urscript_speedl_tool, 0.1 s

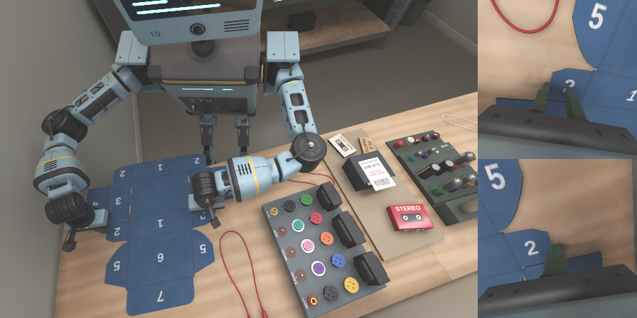R -500 782 180, -7 100 -5, -98 -8 -17, 0. L -136 780 242, -11 99 -2, -98 -11 -17, 30. Base. Camera 795, -3 86 50, 100 3 0

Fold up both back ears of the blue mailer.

speedl(in_tool([0.029, -0.046, 0.000, 0.05, -0.01, 0.14]), a=5) # right
rq_move(255) # right
speedl(in_tool([0.101, -0.048, -0.006, -0.01, 0.03, 0.19]), a=5) # left
rq_move(186) # left
set_base([0.000, 0.000, 0.00])
